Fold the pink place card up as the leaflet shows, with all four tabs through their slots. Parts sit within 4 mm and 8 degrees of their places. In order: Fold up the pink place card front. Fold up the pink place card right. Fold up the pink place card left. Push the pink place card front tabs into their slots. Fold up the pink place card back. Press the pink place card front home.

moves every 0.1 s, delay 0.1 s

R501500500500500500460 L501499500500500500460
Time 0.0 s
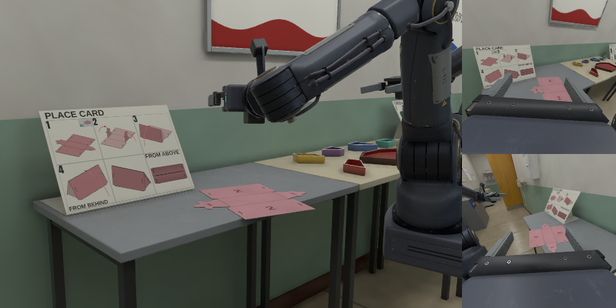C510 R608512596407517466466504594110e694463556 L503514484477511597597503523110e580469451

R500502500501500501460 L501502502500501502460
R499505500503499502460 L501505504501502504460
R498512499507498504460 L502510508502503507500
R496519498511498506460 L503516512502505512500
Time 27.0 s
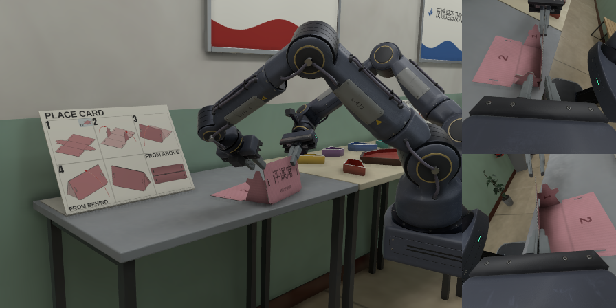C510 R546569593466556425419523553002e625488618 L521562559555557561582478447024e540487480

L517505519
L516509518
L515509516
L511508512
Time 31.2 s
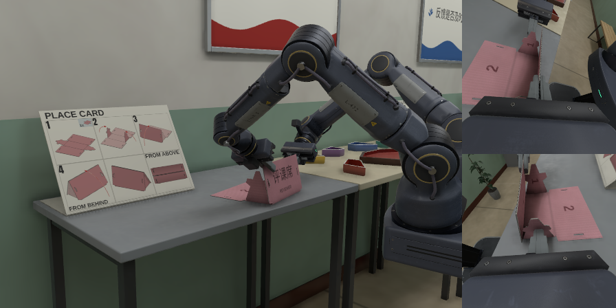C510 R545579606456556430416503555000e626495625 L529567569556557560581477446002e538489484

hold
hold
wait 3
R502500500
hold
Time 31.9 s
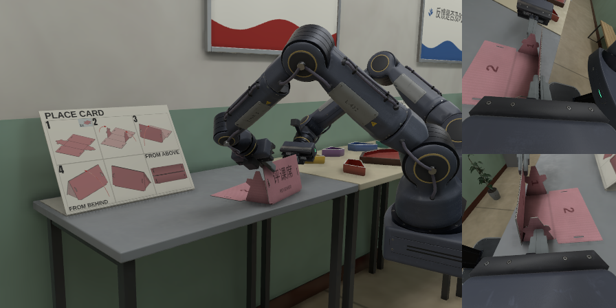C510 R545579605456556430416503555000e626495624 L529567569556557560581477446002e538489484

hold
R501499499
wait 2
R501499500 L500500500
L499500501499500499500
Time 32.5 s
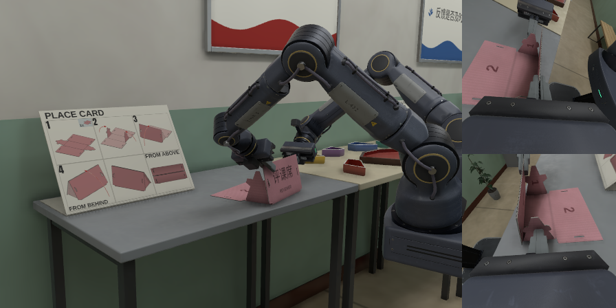C510 R545579605456556430416503555000e626494624 L529567569556556560581477446002e538489484

L498500501497499497500
L498501502496499496500
R501499500 L498501502496500495500
L497501502497500495500
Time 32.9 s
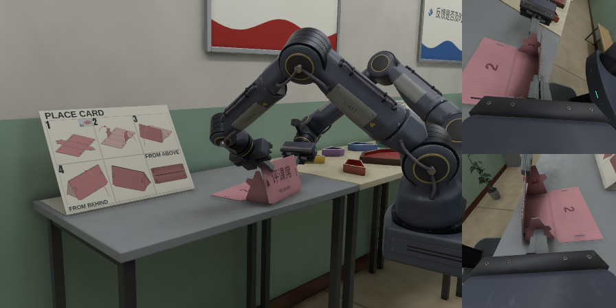C510 R545579606456556430416503555000e626494624 L528568570560555558579468448002e537491487

L497502502497500496500
L497502502496500496500
R501500500 L498502503496500495500
L498501503496500495500
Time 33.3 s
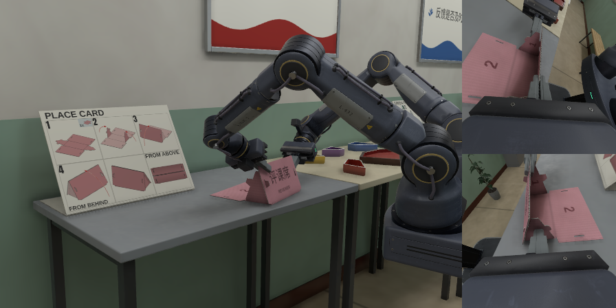C510 R545579606456556430416503555000e626494625 L526569571563554556577461449002e534494490

L498501502497500496500
L499501501498500498500
L500501500
hold
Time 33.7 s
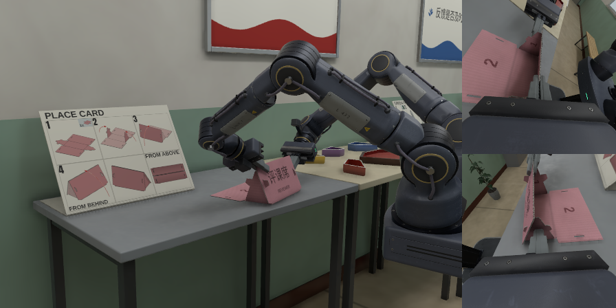C510 R545579606456556430416503555000e626494625 L525569572566552554575457450002e533496492

hold
R507498509501500501540
R513498518502500502540 L501499499
R512500522504498505540 L503488498500500502500
R508502521506494508540 L506476497501500503500
